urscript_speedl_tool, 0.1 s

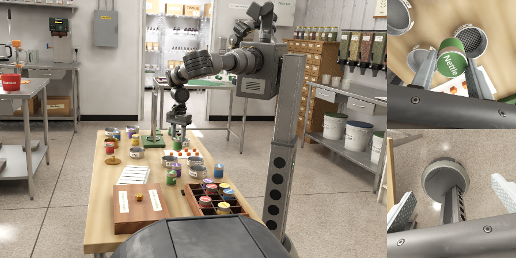R 274 242 2343, 0 100 0, 79 0 62, 110. L -44 478 1564, 0 100 0, -85 0 53, 40. Base. Camera 625, 2 26 96, 100 -6 0

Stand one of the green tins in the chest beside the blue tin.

speedl(in_tool([0.000, 0.000, 0.000, 0.00, 0.00, 0.00]), a=5) # right
rq_move(0) # right
speedl(in_tool([0.159, -0.180, -0.001, 0.00, 0.00, 0.00]), a=5) # left
rq_move(180) # left
set_base([0.000, 0.000, 0.00])
